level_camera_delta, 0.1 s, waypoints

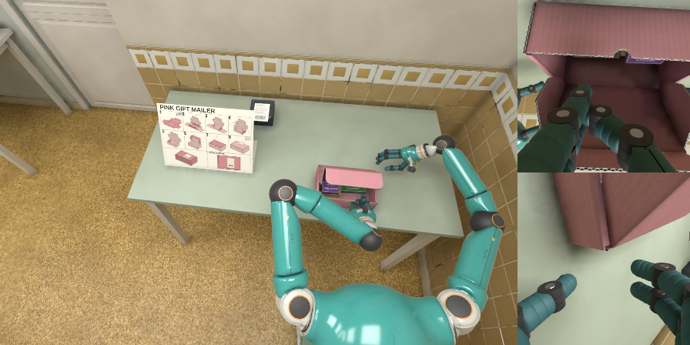R 495 1068 661, -66 74 13, -72 -67 20, 49, tips 0 -34 145, 12 33 147, -12 33 147. L 339 1025 473, 11 56 82, -99 0 13, 0, tips 0 -18 141, 12 -20 157, -12 -22 158. Base. Camera 1174, -3 86 51, 100 3 0

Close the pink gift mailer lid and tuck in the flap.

R484502515495509501501t500500500i500500500m500501500 L493481488491499502500t500484486i500505500m500503500 B500500500
